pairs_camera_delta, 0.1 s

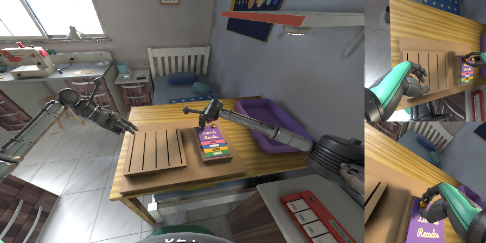R 107 28 657, -2 73 68, 10 -68 73, 18, tips 14 30 124, 25 63 126, 6 63 125, -9 41 58, -21 40 52. L -206 34 501, 82 57 5, 12 -7 -99, 21, tips 11 -37 124, 21 -80 125, 4 -67 125, -10 -40 66, -22 -39 59. Base. Head -2 41. Camera 557, 0 -73 -69

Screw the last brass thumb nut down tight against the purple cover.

R: position x=-2 y=+1 z=+0 rotation rx=-0.5 ry=+18.2 rz=+15.7 grip=-15 thumb thumb_x=+2 thumb_y=+11 thumb_z=-3 index index_x=-2 index_y=-8 index_z=-2 middle middle_x=+0 middle_y=-7 middle_z=-3 ring ring_x=-1 ring_y=+1 ring_z=-1 little little_x=+0 little_y=+0 little_z=+0 | L: position x=+0 y=+0 z=+0 thumb thumb_x=+0 thumb_y=+0 thumb_z=+0 index index_x=-1 index_y=+0 index_z=+0 ring ring_x=+0 ring_y=+0 ring_z=+0 little little_x=+0 little_y=+0 little_z=+1 | base forward=+0 left=+0 turn_left=+0.0
